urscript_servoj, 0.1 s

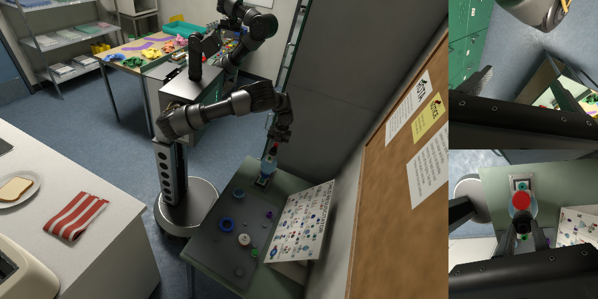R joints 121 -11 -124 89 -50 31 -79, 497 42 1002, 0 0 -100, 100 2 0, 29. L joints 140 -11 16 126 83 81 -161, 75 380 1361, -6 14 -99, -99 -12 4, 110. Torso joints 729. Base. Camera 484 -893 1807, -19 69 -69, 93 35 9
servoj([2.1135, -0.1979, -2.1657, 1.5459, -0.8732, 0.5488, -1.3873]) # right
rq_move(187) # right
servoj([2.4436, -0.1872, 0.2764, 2.2060, 1.4443, 1.4132, -2.8167]) # left
rq_move(0) # left
set_torso([0.729])
set_base([0.000, 0.000, 0.0000])

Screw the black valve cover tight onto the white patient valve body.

servoj([2.1200, -0.2017, -2.1765, 1.5490, -0.8576, 0.5511, -1.8852]) # right
set_base([0.000, 0.000, 0.0004])
